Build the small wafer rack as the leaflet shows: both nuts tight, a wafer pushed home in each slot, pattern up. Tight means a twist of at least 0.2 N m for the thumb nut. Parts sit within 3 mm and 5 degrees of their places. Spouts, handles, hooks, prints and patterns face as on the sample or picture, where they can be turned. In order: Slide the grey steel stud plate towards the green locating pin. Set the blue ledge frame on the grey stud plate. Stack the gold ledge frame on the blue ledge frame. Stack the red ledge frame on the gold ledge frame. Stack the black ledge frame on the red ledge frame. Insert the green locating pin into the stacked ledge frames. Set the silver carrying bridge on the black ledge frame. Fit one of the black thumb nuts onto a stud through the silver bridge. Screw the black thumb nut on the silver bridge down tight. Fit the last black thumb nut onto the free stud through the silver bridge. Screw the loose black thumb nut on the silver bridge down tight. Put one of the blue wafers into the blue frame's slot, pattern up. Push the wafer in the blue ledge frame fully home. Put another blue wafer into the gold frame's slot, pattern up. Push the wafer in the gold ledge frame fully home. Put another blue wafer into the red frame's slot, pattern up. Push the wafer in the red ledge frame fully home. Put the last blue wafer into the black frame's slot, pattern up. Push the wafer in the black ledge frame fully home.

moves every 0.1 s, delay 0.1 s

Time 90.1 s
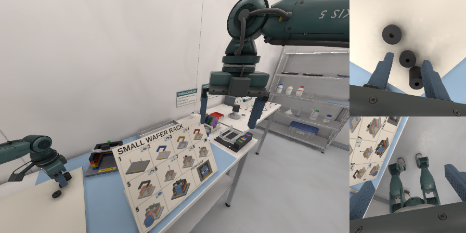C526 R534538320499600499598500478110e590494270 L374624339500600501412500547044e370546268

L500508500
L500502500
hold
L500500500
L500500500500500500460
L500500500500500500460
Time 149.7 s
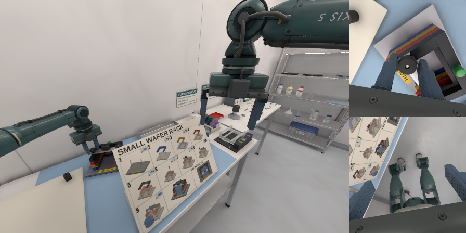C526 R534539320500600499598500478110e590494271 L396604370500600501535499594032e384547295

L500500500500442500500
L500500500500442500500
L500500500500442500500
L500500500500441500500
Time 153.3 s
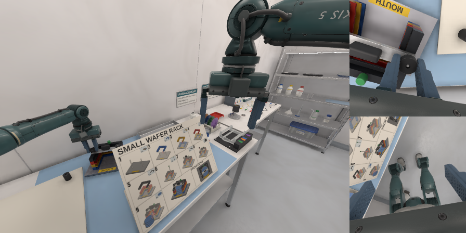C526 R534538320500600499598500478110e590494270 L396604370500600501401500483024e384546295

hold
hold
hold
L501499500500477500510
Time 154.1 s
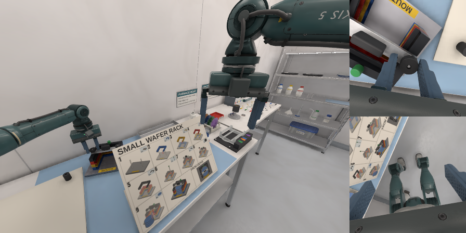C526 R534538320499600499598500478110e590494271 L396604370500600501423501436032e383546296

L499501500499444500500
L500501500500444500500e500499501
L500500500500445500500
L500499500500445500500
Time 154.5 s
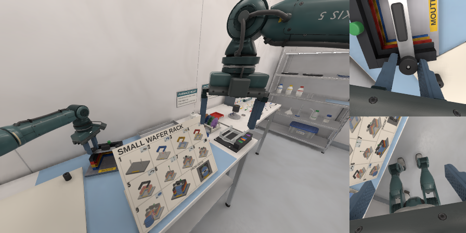C526 R534539320499600499598500478110e590494271 L396604370500600501506501400032e383546295

L500500499500445500500
L500500500500444500500e499498499
L500500500500444500500
L500500500500445500500
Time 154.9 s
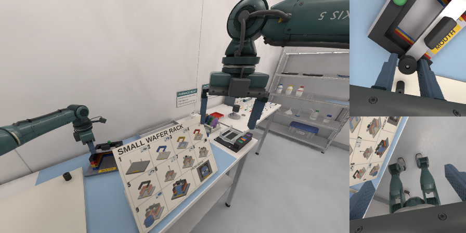C526 R534538320499600499598500478110e590494271 L396604370500600501571501430032e383546295

L500500500500445500500
L500500500500444500500
L500500500500444500500e500498501
L500500500500445500500
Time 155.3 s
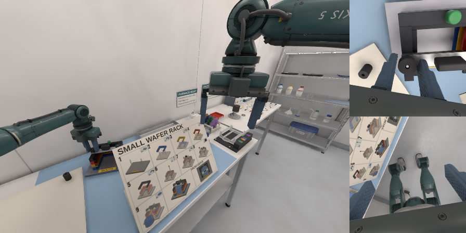C526 R534538320499600499598500478110e590494271 L396604370500600501600500505032e384547295

L500500500500445500500
L500500500500444499500
L500500500500444500500
L500500500500445500500e499497499
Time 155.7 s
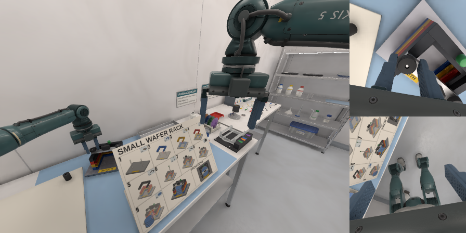C526 R534538320500600499598500478110e590494271 L396604370500600500556500583032e384547296

L501500500500445500500
L500500500500444500500
L500500500500445500500
L500500500500445500500
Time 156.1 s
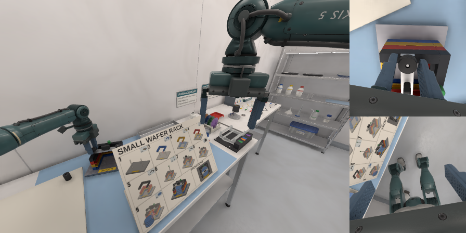C526 R534538320499600499598500478110e590494271 L396604370500600500477500597032e384546296

L500500500500448500500e499498499
L500500500500467500500
hold
hold
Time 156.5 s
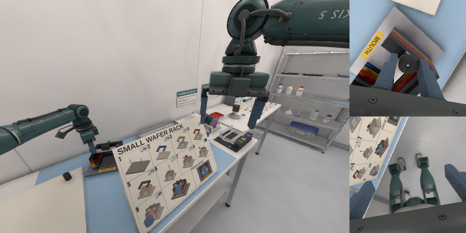C526 R534538320499600499598500478110e590494271 L396603370500600500433500574032e384546296

L500500500500500500500
hold
L500500500500504500468
L500500500500522500500
L500500500500541500500
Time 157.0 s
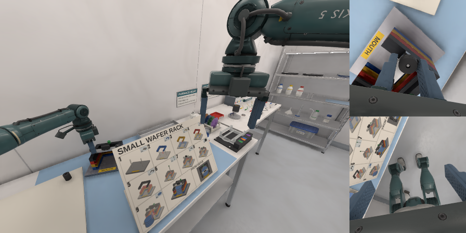C526 R534538320499600499598500478110e590494271 L396603370500600500444500583027e384546296

L500500500500550500500
L500500500500552500500
L500500500500552500500e500498501
L500500500500552500500
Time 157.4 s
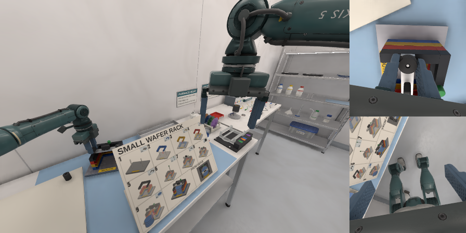C526 R534538320499600499598500478110e590494271 L396604370500600500507500600026e384546296

L500500501500552500500
L500500501500552500500
L500500501500552500500
L500500501500552500500e500498501
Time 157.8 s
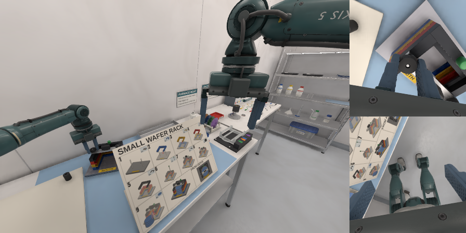C526 R534538320500600499598500478110e590494271 L396604369500600500581500559026e384547296

L500500501500552500500
L500500501500551500500
L500500501500545500500
L500500501500538500500
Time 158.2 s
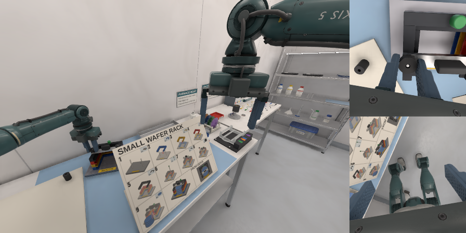C526 R534538320499600499598500478110e590494271 L396604369500600500600500497026e383546295

L501500501500534500500
L501500501500534500500
L501500501500534500500e500497501
L501500501500534500500
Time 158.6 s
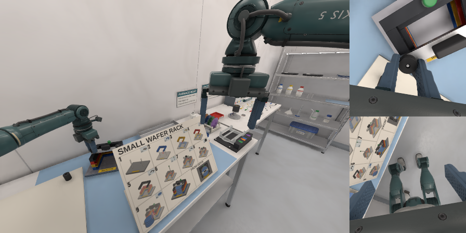C526 R534538320500600499598500478110e590494271 L396604369500600500585500447026e383547295

L501500501500534500500
L501500501500534500500
L501500501500534500500
L501500501500534500500
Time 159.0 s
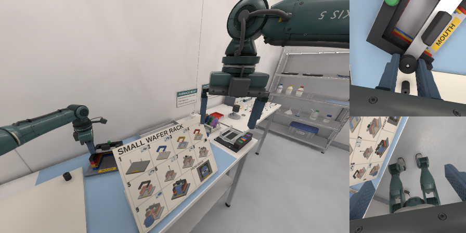C526 R534538320500600499598500478110e590494271 L396604369500600501543501410026e383546295

L501500501500534500500
L501500501500533500500
L501500501500533500500e500497501
L501500501500534500500
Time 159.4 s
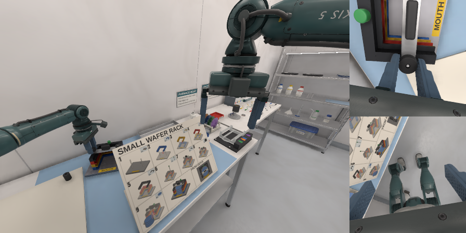C526 R534538320500600499598500478110e590494271 L396604370500600501501501400026e383547295

L501500500500535500500
L500500500500500500500
hold
hold
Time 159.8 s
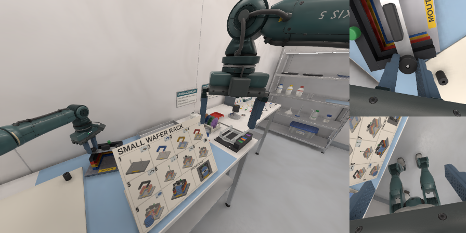C526 R534538320499600499598500478110e590494271 L396604370500600501481501402026e383546295

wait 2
L500500500500501500500
L500500500500509500500
L500500500500518500500
L500500500500522500500
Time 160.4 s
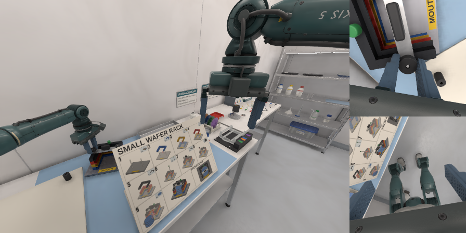C526 R534538320499600499598500478110e590494271 L396604370500600501477501403026e383546295

L500500500500521500500
L500500500500513500500
L500500500500505500500
hold
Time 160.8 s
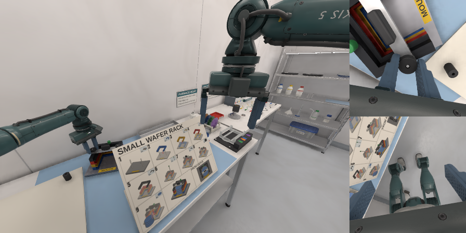C526 R534538320499600499598500478110e590494271 L396604370500600501452501412026e383547295

hold
L500500500500511500500
L500500500500520500500
L500500500500515500500
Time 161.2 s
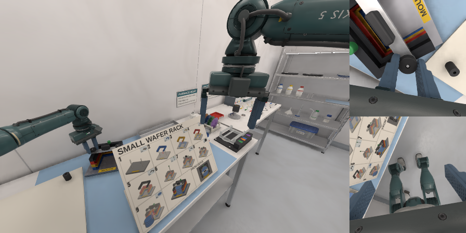C526 R534538320499600499598500478110e590494271 L396604370500600501442501418026e383547295

hold
hold
L500500500500510500500
L500500500500519500500e500497501
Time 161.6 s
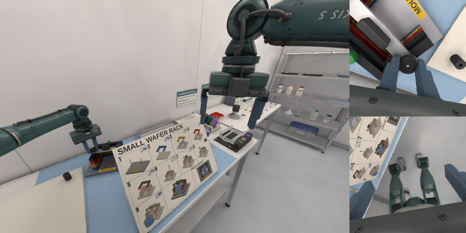C526 R534538320499600499598500478110e590494271 L396604370500600501435501424025e383547295

L500500500500515500500
hold
hold
hold
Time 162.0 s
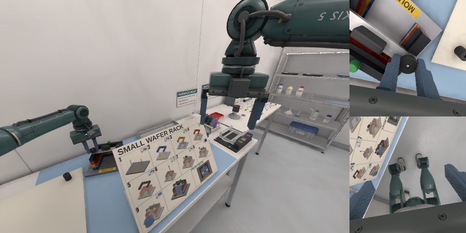C526 R534539320500600499598500478110e590494271 L396604370500600501422501437024e383546295

L500500500500512500500
L500500500500520500500
L500500500500515500500
hold
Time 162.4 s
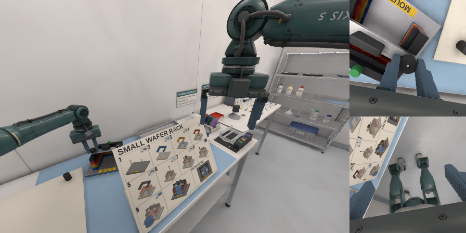C526 R534539320499600499598500478110e590494271 L396604370500600501414500449024e383547295

L500500500500502500500
hold
L500500500500501500518
hold
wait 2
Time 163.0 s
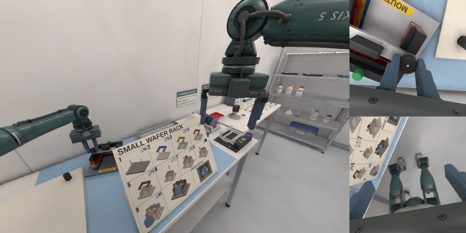C526 R534539320499600499598500478110e590494271 L396604370500600501412500453024e383547295

hold
hold
hold
hold
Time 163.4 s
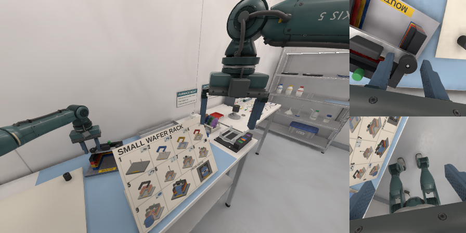C526 R534539320499600499598500478110e590494271 L396604370500600501411500453042e383547295

L500498500
L500489499
L501478496500499500500
L507473481500492500500
L513473465500485500500
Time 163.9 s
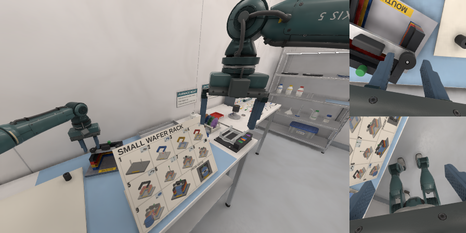C526 R534539320499600499598500478110e590494271 L396599369500600501412500453042e383545295

L516476455500481500500
L517478452499480500500
L518479451499479499500
L518479451499479499500
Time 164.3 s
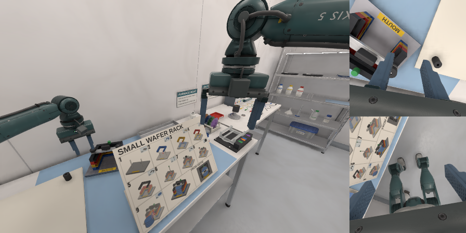C526 R534539320499600499598500478110e590494271 L402589352499600501426500432042e375544282

L518479452499479500500
L517480454499480500500
L514484463499484499500
L509489474499489499500
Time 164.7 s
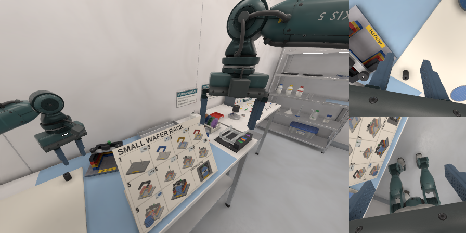C526 R534539320499600499598500478110e590494271 L410579329499600501453501412042e370543268

L505495487
L502499496
hold
hold
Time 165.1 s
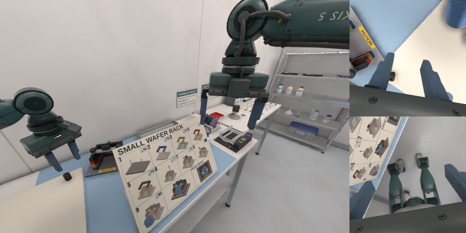C526 R534539320499600499598500478110e590494271 L412577324500600501459501409042e369543266

B498502501
B493507506
B485514512
B477522518
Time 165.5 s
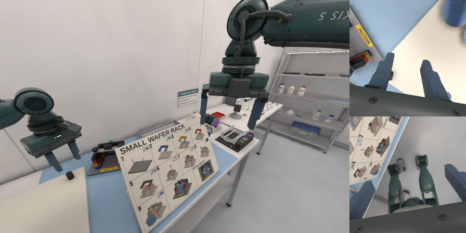C526 R534539320499600499598501478110e590494270 L412577324500600500459500409042e370543267

B472527522
B469530524
B467531525
B467531525
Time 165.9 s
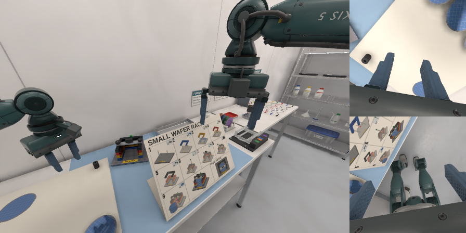C526 R534539320499600499598500478110e590494270 L412577324500600500459500409042e369543266

B471527523
B476522519
B483516514
B491510508
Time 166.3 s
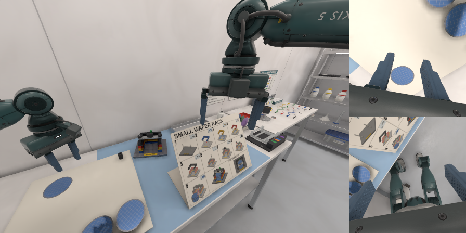C526 R534539320500600499598500478110e590494271 L412577324501600501459501409042e370543266

hold
hold
hold
hold
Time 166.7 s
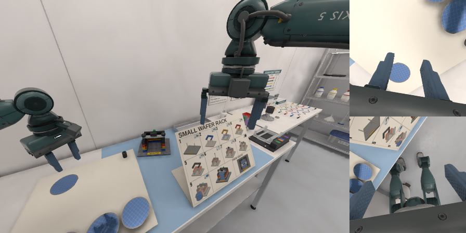C526 R534539320500600499598500478110e589494270 L412577324500600500459501409042e369543266

L499500499500499500500
hold
hold
L494511505500496500488
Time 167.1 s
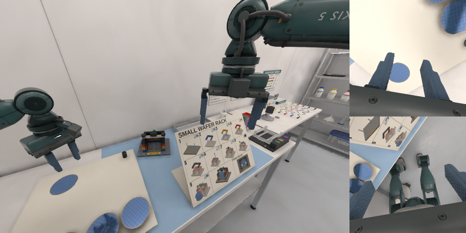C526 R534539320499600499598500478110e590494271 L412577324500600500460500409042e369543266

L487525511500491500500
L479539517500485500500
L475548522500481500500
L472552524500480500500
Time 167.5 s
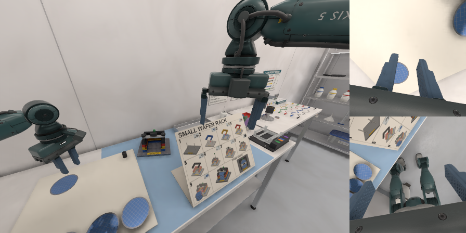C526 R534539320499600499598500478110e590494271 L406589330500600500475500403030e369544265

L472554525501480500500
L472554524501480500500
L473551523500480501500
L479543518500485501500
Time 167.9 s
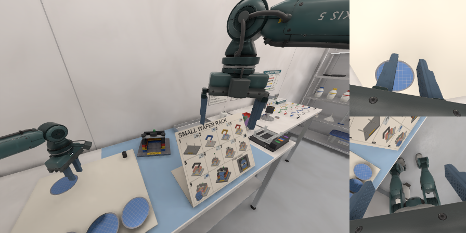C526 R534539320499600499598500478110e590494271 L392615341500600500509500400030e371546271

L487533512501491500500
L494517506501495500500
L499505502
hold
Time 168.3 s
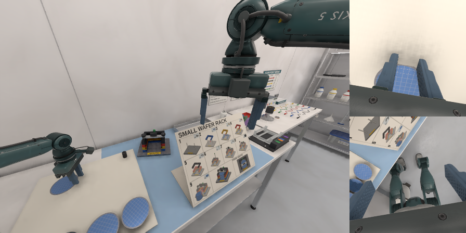C526 R534539320499600499598500478110e590494271 L389624345500600500518500402030e372547275

L500500500
L500501500
L500503500
L500506500
L500508500
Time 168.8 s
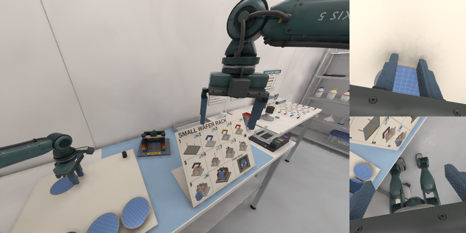C526 R534539320499600499598500478110e590494271 L389625345500600500518500402030e372548275

L500507500
L500504500501500500500
hold
hold
